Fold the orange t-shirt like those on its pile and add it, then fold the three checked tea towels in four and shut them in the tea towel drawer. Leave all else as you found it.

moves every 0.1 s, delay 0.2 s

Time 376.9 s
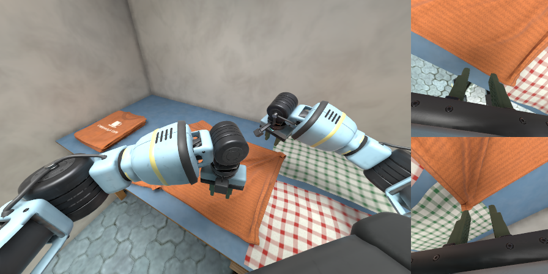C540 R575602365525593528438493578035e614567296 L510602303499600500598501479036e436558285 E486540

B526524500
B529527500
B532530500
B535533500
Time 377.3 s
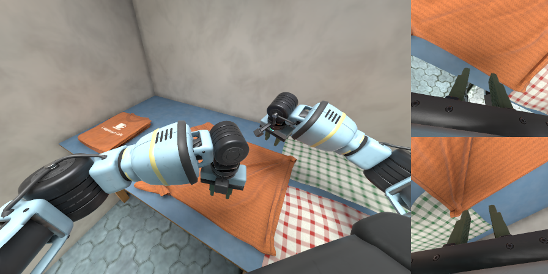C540 R575602365525593528438493578035e614567296 L510602303499600500598501479036e437558285 E486540

B537535500
B539536499
B540537499
B541538500
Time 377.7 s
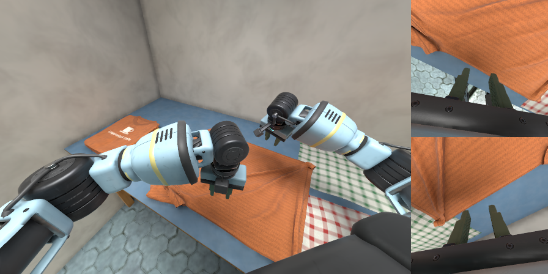C540 R575602365525593528438493578035e614567296 L510602303500600500598501479036e437558285 E486540

B542539500
B542539500
B541539500
L500500500 B540538500
